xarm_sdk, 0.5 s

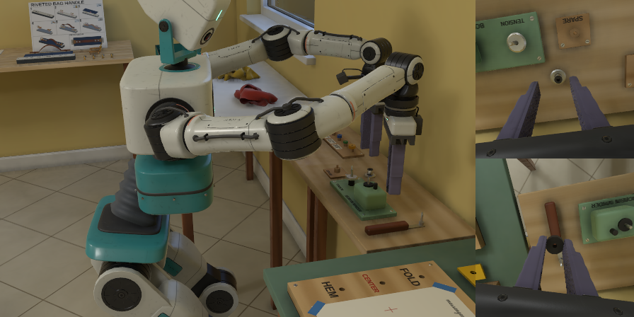R 526 -282 113, -1 0 -100, 18 98 0, 25. L 558 6 87, 0 0 -100, -14 99 0, 46. Base. Camera 127 -1373 648, 5 92 -38, 100 -7 -3
right.set_servo_cartesian([526.4, -281.7, 113.0, -179.8, -0.3, 169.4])
right.set_gripper_position(166)
left.set_servo_cartesian([558.1, 5.8, 87.2, 180.0, -0.3, -172.0])
left.set_gripper_position(305)
base.move(0.0, 0.0, 0.0)

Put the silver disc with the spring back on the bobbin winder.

right.set_servo_cartesian([526.4, -281.8, 112.6, -179.8, -0.3, 169.4])
right.set_gripper_position(0)
left.set_servo_cartesian([565.6, 12.5, 46.5, 179.8, -0.1, -172.0])
base.move(-0.1, 0.0, 0.0)
